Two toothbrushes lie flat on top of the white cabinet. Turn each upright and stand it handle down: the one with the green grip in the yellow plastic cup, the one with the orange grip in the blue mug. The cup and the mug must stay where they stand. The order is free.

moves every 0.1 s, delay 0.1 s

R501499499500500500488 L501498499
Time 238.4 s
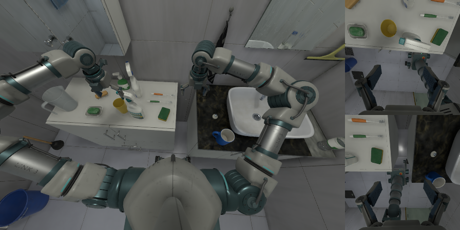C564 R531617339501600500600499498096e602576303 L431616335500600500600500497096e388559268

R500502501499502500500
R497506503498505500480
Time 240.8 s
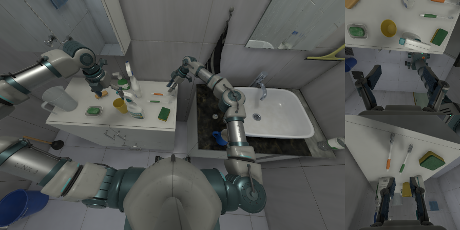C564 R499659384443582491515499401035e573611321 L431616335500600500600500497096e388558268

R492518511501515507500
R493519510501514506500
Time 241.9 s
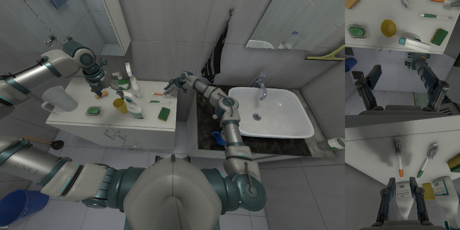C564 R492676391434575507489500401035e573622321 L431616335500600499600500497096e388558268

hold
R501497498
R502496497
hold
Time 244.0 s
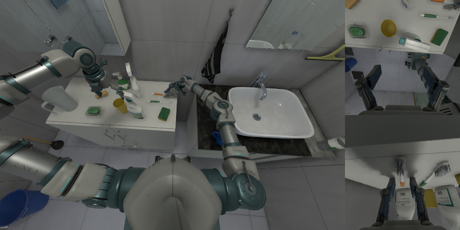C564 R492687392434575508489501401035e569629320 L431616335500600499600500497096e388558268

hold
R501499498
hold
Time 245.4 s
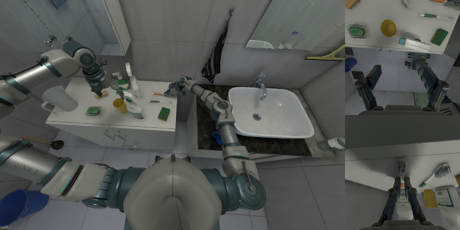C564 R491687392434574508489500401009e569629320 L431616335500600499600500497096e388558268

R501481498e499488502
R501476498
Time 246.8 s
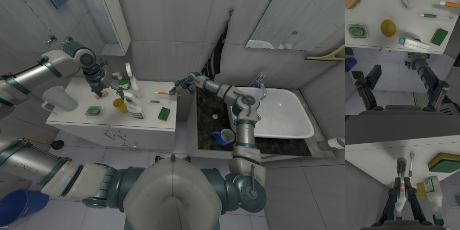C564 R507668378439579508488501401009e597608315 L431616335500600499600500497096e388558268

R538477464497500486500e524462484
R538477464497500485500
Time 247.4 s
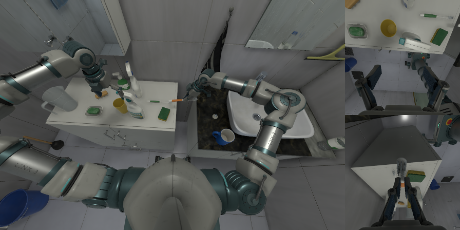C564 R531653355467594505487501401009e612586301 L431616335500600499600500497096e387559268

R538475464496501482500e507472481
R538475465496501482500e507474480
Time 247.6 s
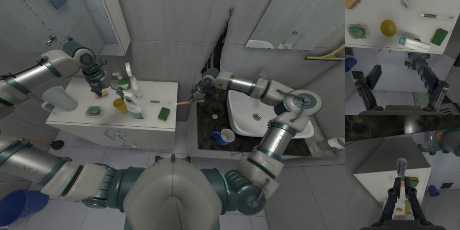C564 R539648347479598503486500401009e615580296 L431616335500600499600500497096e387559268

R538475464496500482500e507477480
R539477464496500482500
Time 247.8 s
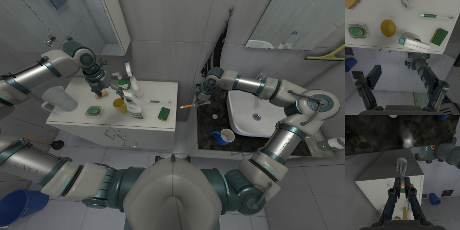C564 R545644342488599502486500401009e616577294 L431616335500600499600500497096e387559268

R540478463496501481500
R540481463496501481500
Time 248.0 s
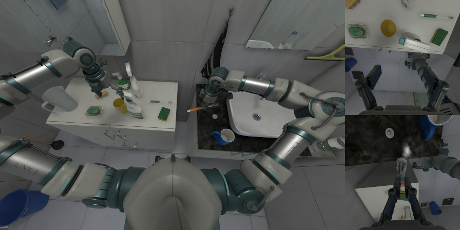C564 R555639332504600499485499401009e619572287 L431616336500600499600500497096e387559268

R541483464496501481500e506487481
R539486467496501482500e506489482
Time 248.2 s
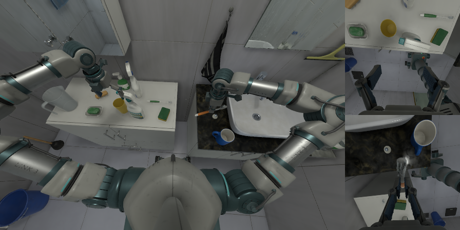C564 R564635324518598496484499401009e622569282 L431616336500600499600500497096e387559268

R535489470496501484500e506494485
R527493477497501488500e505497490
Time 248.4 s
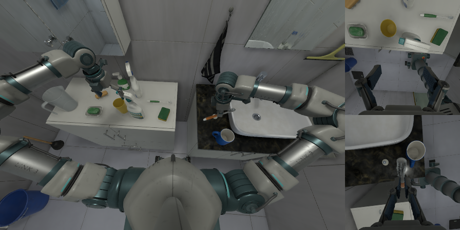C564 R570633319527596495484499401009e623568279 L431616336500600499600500497096e387559268

R519495485498501492500
R510497492498501495500
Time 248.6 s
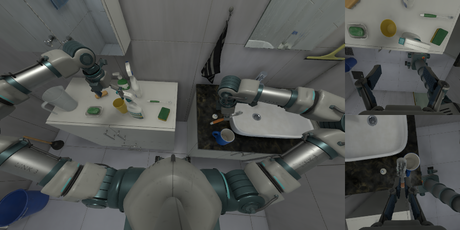C564 R577632313537593492483499402009e625568276 L431616336500600500600500497096e387559269

R503498497
hold
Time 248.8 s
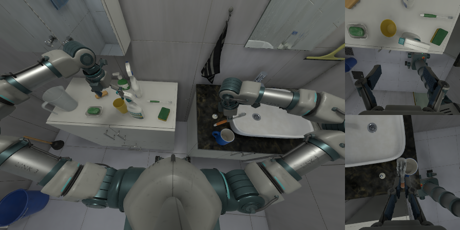C564 R578631312539591491482498402009e624568276 L431616336500600499600500497096e387559269

hold
hold
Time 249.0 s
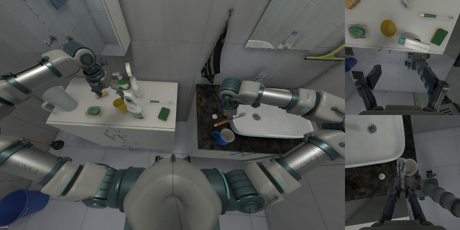C564 R578631312540591491482498402009e624568276 L431616336500600499600500497096e387559269

hold
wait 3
R506498494500500497500
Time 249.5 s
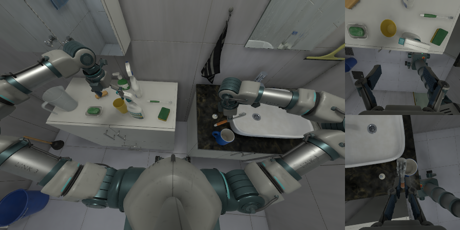C564 R578631312539591491482498402009e624568276 L431616336500600499600500497096e387559268

R514498488500500495500
R522499481499500493500
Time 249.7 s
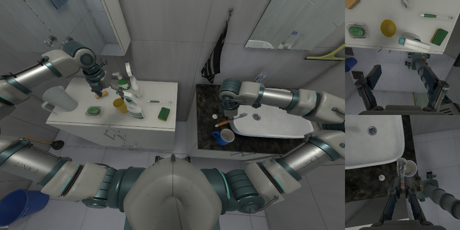C564 R581631310543590491482498402009e626568274 L431616336500600499600500497096e387559268

R527501477498501491500
R525504479499501492500e511507488
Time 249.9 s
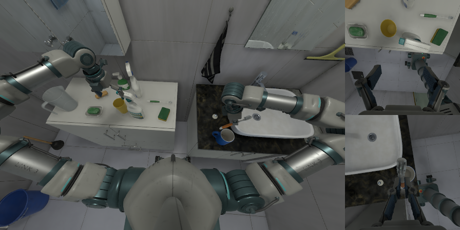C564 R585631306547588490482498402009e628569272 L431616336500600499600500497096e387559268

R520508483499501495500e509507490
R512514489499500497500
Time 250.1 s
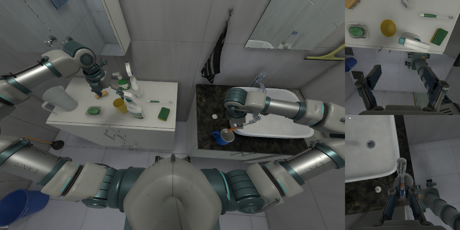C564 R590633302551585489481499402009e630571269 L431616336500600499600500497096e387559269

R504520495
R500526498
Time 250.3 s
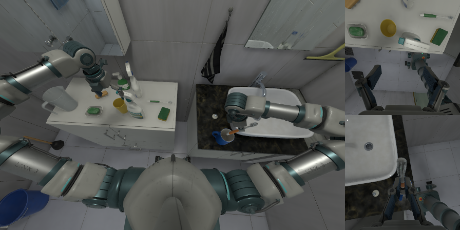C564 R592638301553584488481498402009e632573269 L430616336500600500600500497096e387559269

R498531499
R497532499
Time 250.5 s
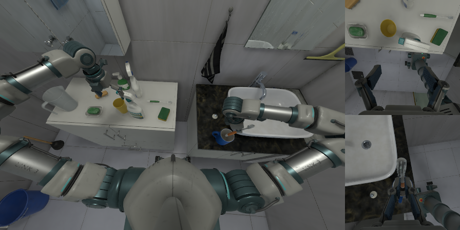C564 R592643301553584488481498402009e632575271 L431616336500600500600500497096e387559269

R498530499e495508515
R499524499e496507512
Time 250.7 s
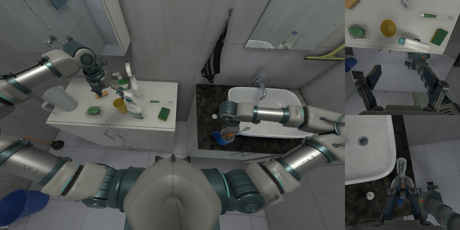C564 R592652301553584488481498402009e631578276 L431616336499600499600500497096e387559268

R499516499e498512510
R499507499e501509505
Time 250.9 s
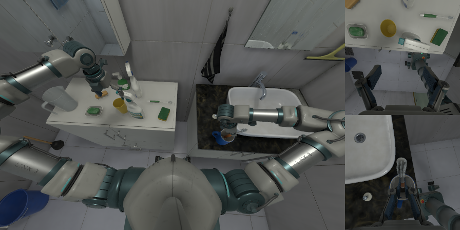C564 R592656301553584488481498402009e631580278 L431616336500600500600500497096e387559268

Re500504502
R500499499
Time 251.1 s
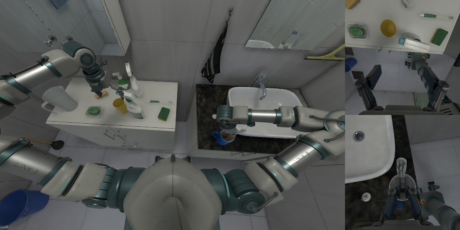C564 R591657301553584488481498402009e631581278 L431616336500600500600500497096e387559268

hold
hold
R500500499
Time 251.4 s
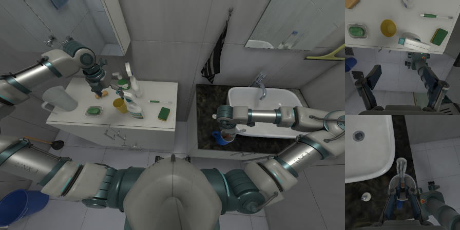C564 R591657301553584488481498402009e631581278 L431616336500600500600500497096e387559269

R501501499
R501502499
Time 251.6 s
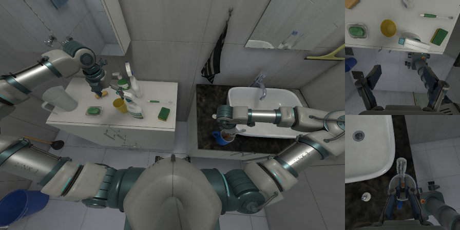C564 R591658301553584488481498402009e631581278 L431616336500600499600500497096e387559268

R501503499
R500503499
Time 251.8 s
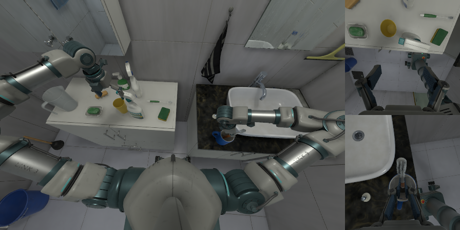C564 R592658301553584488481498402009e631582278 L431616336500600499600500497096e387559269

R500502500
R500502500
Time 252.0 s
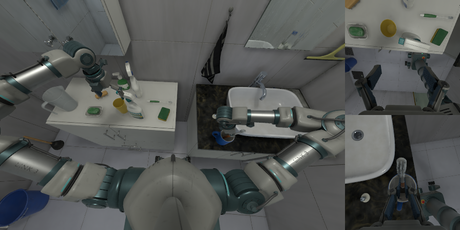C564 R592659301553584488481498402009e631582279 L431616336500600499600500497096e387559268

R500502499
R500502498
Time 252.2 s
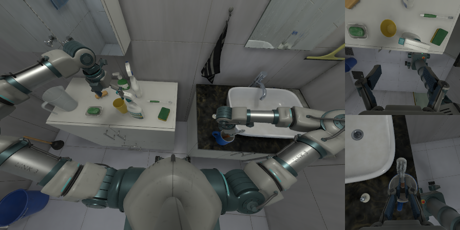C564 R592660301553584488481498402009e631582279 L431616336500600499600500497096e387559268

R500503498e501507503
R500503499e503511503
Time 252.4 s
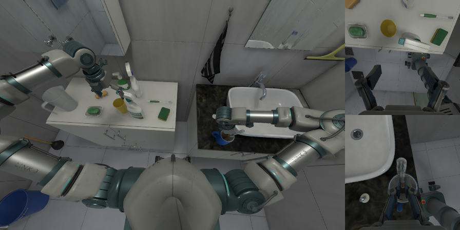C564 R592661301553584488481498402009e631582279 L431616336500600499600500497096e387559268

R500499499e499499501
hold
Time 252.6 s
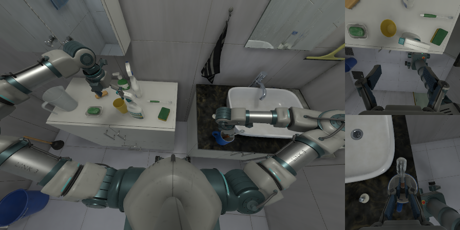C564 R592661301553584488481498402009e631584280 L431616336500600500600500497096e387559269

hold
hold
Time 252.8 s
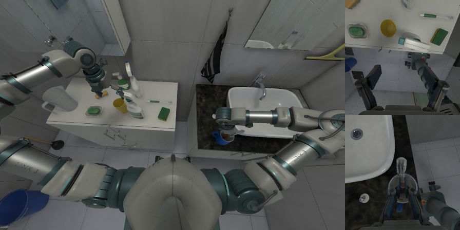C564 R592661301553584489481498402009e631583280 L431616336500600499600500497096e387559269

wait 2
R500499499500500500517
hold
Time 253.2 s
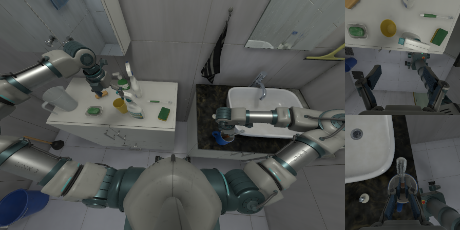C564 R592661301553584489481498402011e631583280 L431616336500600499600500497096e387559269

hold
hold
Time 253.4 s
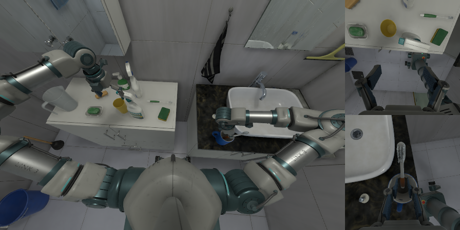C564 R592661301553584488481498402026e631583280 L431616336500600499600500497096e387559269

R500498499500500500510
R499496499
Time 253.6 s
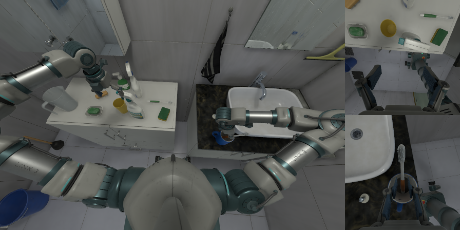C564 R592661301553584488481498402034e631583280 L431616336500600499600500497096e387559269

R497494500
R492486501
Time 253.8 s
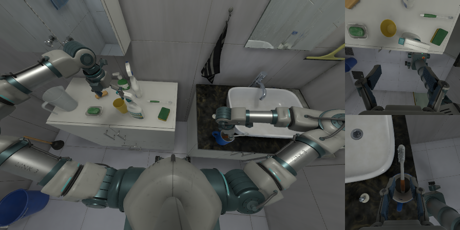C564 R591660301553584488481498402036e631583280 L431616336500600499600500497096e387559269

R487477502
R482470503
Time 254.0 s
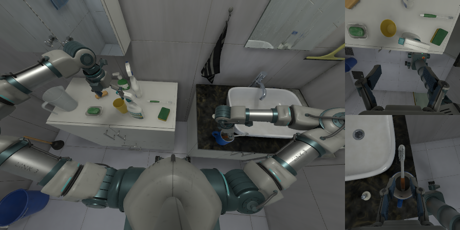C564 R588655302553584489481498402036e629580281 L430616336499600499600501497096e387559269

R479467504
R482471503
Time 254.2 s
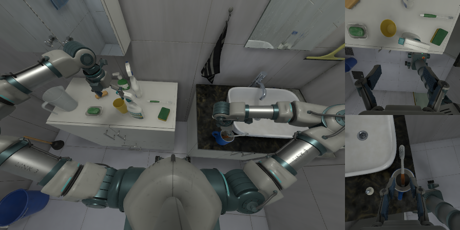C564 R584648303553584489481499402036e625575282 L431616336499600499600501497096e387559269

R487477502e487484502
R493487500
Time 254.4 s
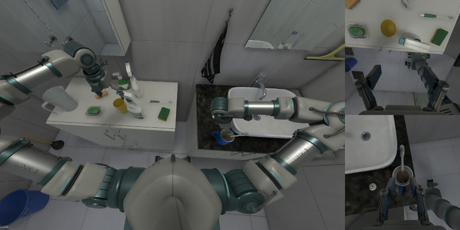C564 R581643303553584489481498402036e623572282 L431616336500600499600500497096e387559268

hold
R501499499
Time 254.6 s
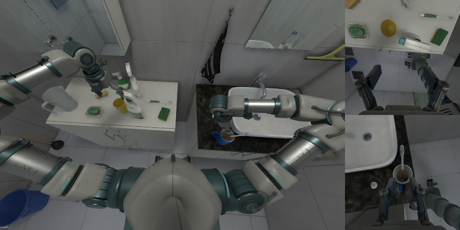C564 R580642303553584489481498402036e622571282 L431616336500600499600500497096e388559268

hold
hold
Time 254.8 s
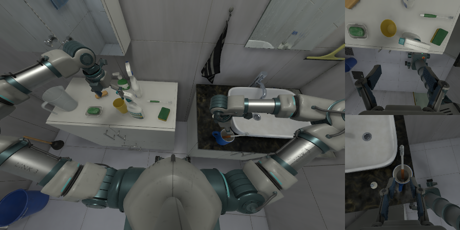C564 R580642303553584488481498402036e622571282 L431616336500600500600500497096e387559268

hold
B500502500
B500508500
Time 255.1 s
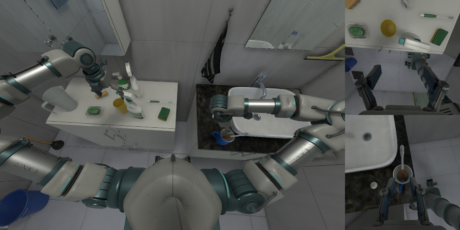C564 R580642303553584488481498402036e622571282 L431616336500600500600500497096e387559268

B499517500
B499528500
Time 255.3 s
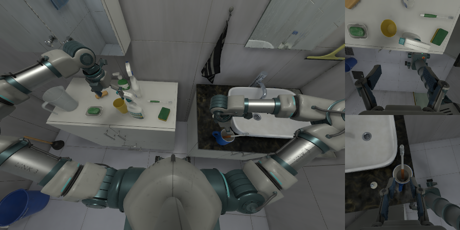C564 R580642303553584488481498402036e621571282 L430616336499600500600501497096e386559268

B499538500
B499546500
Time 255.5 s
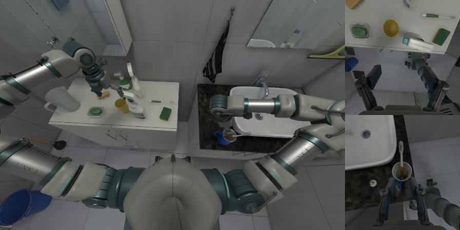C564 R578643303552584488481498402036e618570282 L429616336499600499600501497096e383559268

B498552500
B498558499
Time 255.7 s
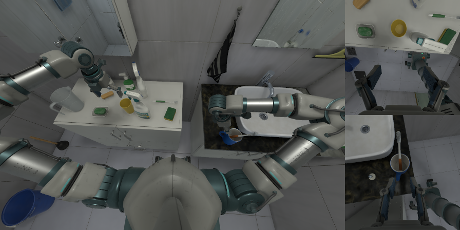C564 R577643303553584488481498402036e617570283 L428616336499600500600501497096e382559268

B498562499
B497564500
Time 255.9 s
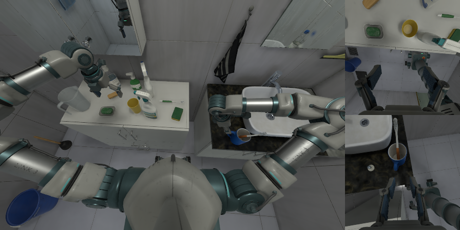C564 R578642303553584488481498402036e615570283 L429616336500600500600500497096e381559268

B497566500
B498567500
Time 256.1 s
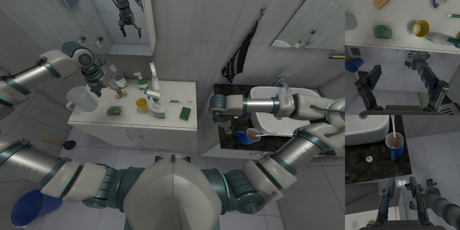C564 R579642303553584488481498402036e617570282 L429616336500600499600500497096e382559268

B498566500
B498563500
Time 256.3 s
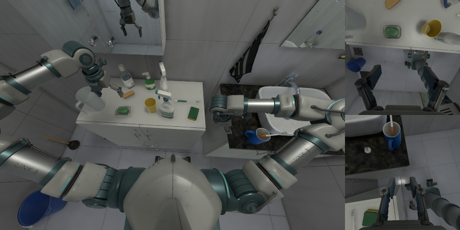C564 R580642304553584488481498402036e621570283 L430616336499600500600500497096e386559269

B498560500
B498555500
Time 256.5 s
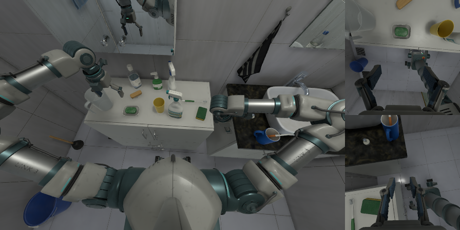C564 R580642303553584488481498402036e623571282 L431616336500600499600500497096e388559268

B498548500
B498540500
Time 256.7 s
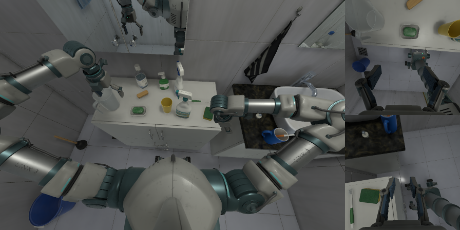C564 R581642303554584488481498402036e622571282 L431616336500600499600500497096e387558268

B499531500
B499522500
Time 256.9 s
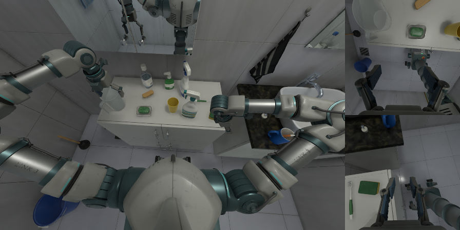C564 R582642303554584488481498402036e625571281 L432616336500600499600500497096e390558269

B500513500
hold
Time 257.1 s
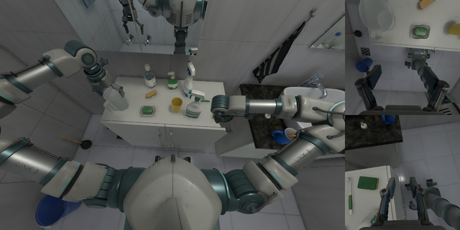C564 R583642303553584488481498402036e626571281 L433616336500600499600500497096e391558269

hold
hold
